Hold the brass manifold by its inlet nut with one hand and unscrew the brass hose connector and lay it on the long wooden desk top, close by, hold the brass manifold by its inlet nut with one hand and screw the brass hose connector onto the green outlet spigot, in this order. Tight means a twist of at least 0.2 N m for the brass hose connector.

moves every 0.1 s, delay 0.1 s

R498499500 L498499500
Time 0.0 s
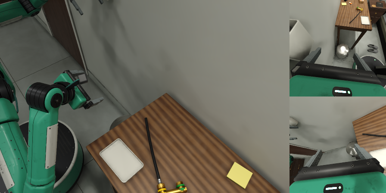C551 R451649384536561571561542433110e412689291 L434647510553567449424511436110e333667553

hold
R498498503502500502500
R498497507506501505500 L499499500
R498495510509501508500e498499498
R498494513512501511500e495497496
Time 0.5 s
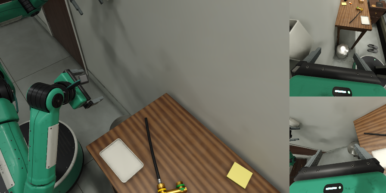C551 R451649386534559573559547435110e412689292 L434647510553567449424511436110e333667553

R498492516516502515500e495498497
R498489518519503519500e495500497
R500486519522504524500e494499496
R502484518524505528500e492499494
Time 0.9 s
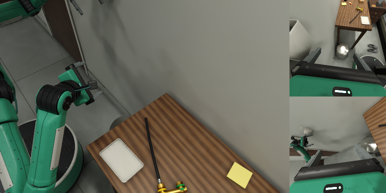C551 R450646393524547585543573447110e410689290 L434647510553567449424511436110e333667553

R506481516527505531500e492500495
R511479512528506535500e491500495
R517479508529507539500e491499495
R524480503531508542500e490498494
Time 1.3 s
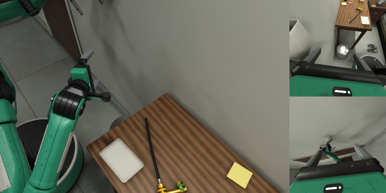C551 R454638400515520597496598480110e407688288 L435647510553567449424511436110e333667553

R533483496532508544500e490498494
R541487489534509546500e490497494
R547494481534510546500e489497494
R552503474534510546500
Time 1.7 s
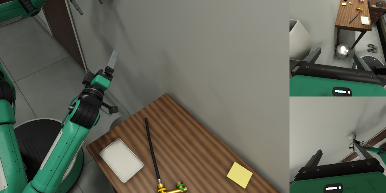C551 R466631399523489597442578523110e402687285 L435647510553567449424511436110e333667553

R554513467535511544500
R555523461535513542500
R552532456534515540500
R547539453533516537500e492492493
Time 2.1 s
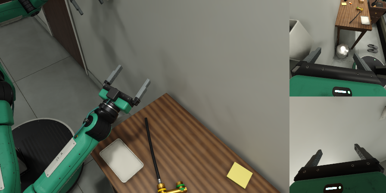C551 R493637384559467574420492560110e397686283 L435647510553567449424511436110e333667553

R540545450532517533500e492492494
R532547450529518528500e493493495
R525549451527518525500e494495496
R517547454524518521500e496494496
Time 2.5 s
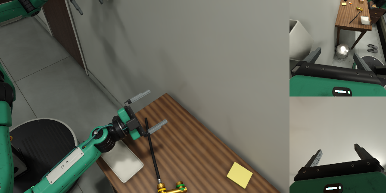C551 R512657363589478541457429555110e393684281 L435647510553567449424511436110e333667553

R510544458520517518500e496494496
R505537464516515514500e497495497
R502530470513513510500e499495498
R500523477509510508500e499496498
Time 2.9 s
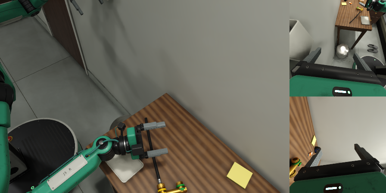C551 R518676344599496512492407535110e390682279 L435647510553567449424511436110e333667553

R499515485506506505500e500498499
R498506493503503502500
hold
hold
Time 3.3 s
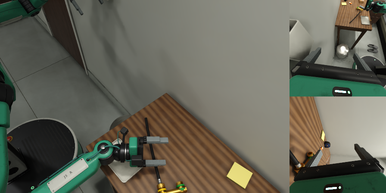C551 R518684336600503502503403525110e389681279 L435647510553567449424511436110e333667553

hold
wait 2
R498497500
hold
hold
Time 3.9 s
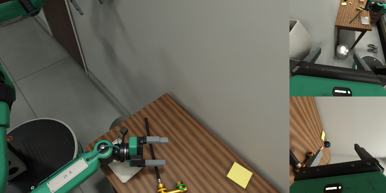C551 R518684337600503502503403525110e389681278 L435647510553567449424511436110e333667553

R499500499499502503500 L495502497501501500500
R499502498498503507495e507488497 L491506492501503501494
R499504496497504512500e510486498 L486509488502505502500
R499506495496505515496e512485498 L483512485503506502490
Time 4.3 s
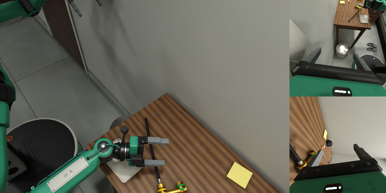C551 R518685336599511498511404527105e390678278 L432650507551568448422511438104e332668553

R498507495496505516500e513487499 L479515480504508503500
R498507495496505516495e514490501 L476519477505509504494
R498508494495505516500e515494503 L478521479505510504500
R498507494495505516496e517495504 L481522482505511504495
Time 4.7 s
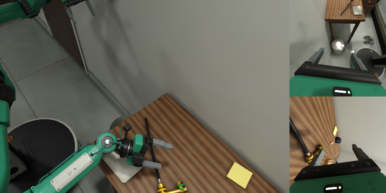C551 R517689333593534490536412531096e395673277 L423657498541574447415511449093e330670554

R497507494496505517500e517498505 L485522485505511504500
R497506495496505517495e520498507 L487522486506511504494
R497506494495506516500e521496507 L488522486506511504500
R497506494495505516496e521496508 L488522487505511505495
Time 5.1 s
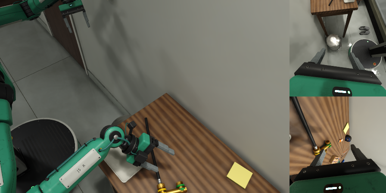C551 R517692331582553481557425533087e402672280 L418666492529580448408510463082e330673553

R497507494496505516500 L488522488505511505500
R496506495496505516495 L488521488505511504494
R495506494496505517500 L488521487506511504500
R496505494495505516496 L488521488506510504495
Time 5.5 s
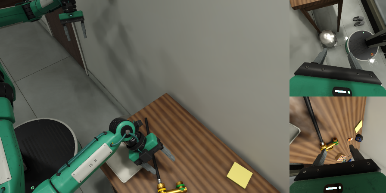C551 R516696328565570471575443533078e411669282 L413676487515586451402506480071e333675551

R496505494495505516500 L489518489505509503500
R496504495496506516495 L491515491503508503494
R495504495496506516500 L493511494503506502500
R495504494495505516496 L495507496502504502500e502495501
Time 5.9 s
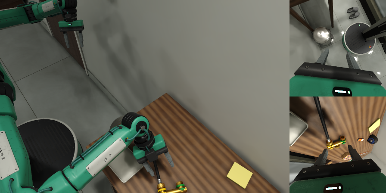C551 R514699325540582460591469529069e420660286 L409685481503590456400501496060e335676549

R495504494495505516500 L496503498
R495504495496505516495 L498500500
R496502496497504513500
R497500497498503509500
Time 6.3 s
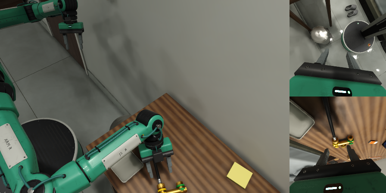C551 R513701323516586452597494523060e429651291 L408687480501590457400500498060e335675549

R497500499
R498499500499500501500
hold
hold
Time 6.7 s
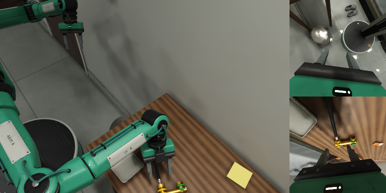C551 R512702322510586450598501521060e432648293 L408687480501590457400500498060e335675549

hold
hold
L498499500
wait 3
R499510498
R499523497501499500496
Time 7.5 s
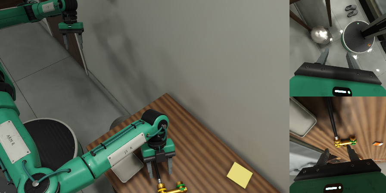C551 R512702322511586450598500521060e432648293 L408687480501590457400500498060e335675549

R499528495
R499526494501499499493
R500521493
R501516492500499500496
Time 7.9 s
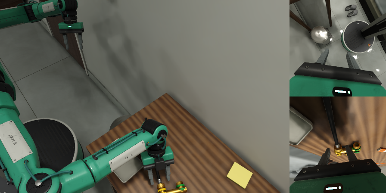C551 R512715320511587452597500523052e432648293 L408687480501590457400500498060e335675549

R501511493
R500508495
hold
hold
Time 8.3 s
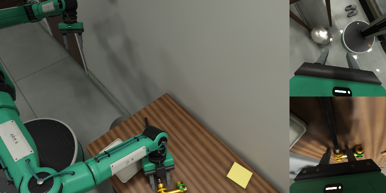C551 R513720317511587451597500523048e432648293 L408687480501590457400500498060e335675549

R499498500500500499469
hold
hold
hold
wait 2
